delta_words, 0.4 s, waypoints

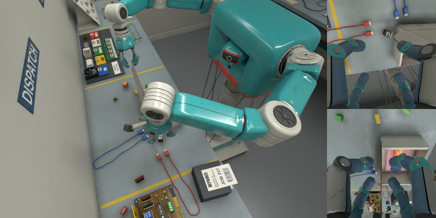R -185 530 661, 9 97 -23, 90 -18 -40, 35, tips 0 -25 122, 24 0 122, 0 24 122, -24 0 122. L -46 517 289, -8 98 21, -90 -16 40, 64, tips 0 38 123, 39 0 123, 0 -39 123, -40 0 123. Base. Camera 761, -4 81 59, 100 5 0

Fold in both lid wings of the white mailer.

R right 2 down 20 near 8 close 6t500503500i497500500m500497500r503500500 L left 27 down 5 away 60 close 23t500490500i490500500m500509500r510500500 B500500500
